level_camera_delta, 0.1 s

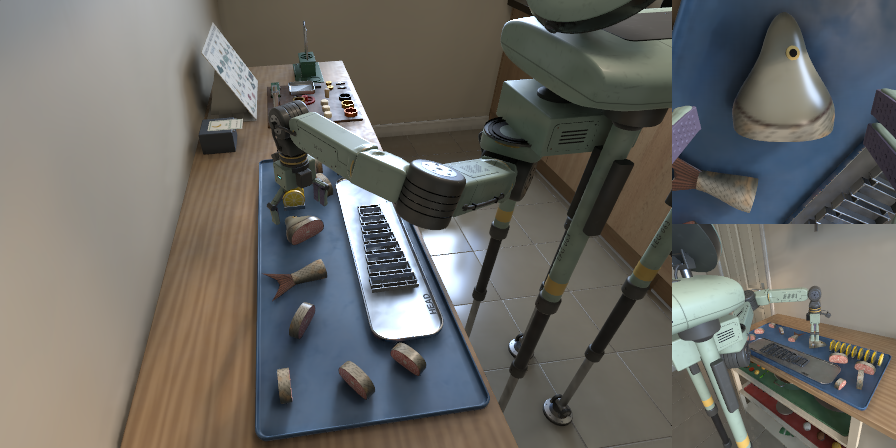R -107 628 825, 0 100 0, 79 0 62, 120. Base. Camera 700, -2 63 78, 100 2 0

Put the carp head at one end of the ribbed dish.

R506529493500500500500
